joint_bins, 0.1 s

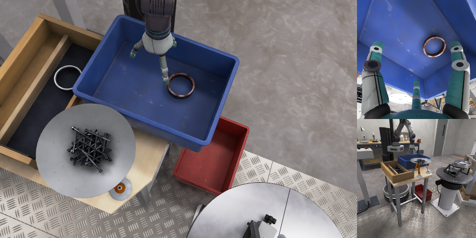R joints 27 33 117 30 -84, 348 -143 957, 0 -1 -100, 55 83 0, 119, tips 0 -69 123, 60 35 123, -59 34 123. Torso joints 679. Camera 753 -310 1647, -30 20 -93, 40 91 7

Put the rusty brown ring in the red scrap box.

117 136 127 120 135 255 128 128 128 128 128 128 128 128 128 128
